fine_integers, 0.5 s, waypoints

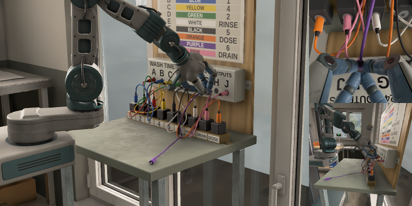R 620 -195 171, 72 1 -69, 50 68 53, 9, tips 0 -18 156, 17 0 156, 0 10 153, -9 0 153. Base. Camera -643 -1367 523, 64 73 -23, 75 -66 -2
62024,-19535,17113,9472,21783,4173,861,0,-1801,15567,1749,0,15589,0,960,15331,-932,0,15341,0,0,0

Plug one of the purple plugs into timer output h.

63250,-19361,16807,8806,21654,4034,0,0,-1353,15417,1058,0,15291,0,783,15293,-755,0,15304,21,0,3
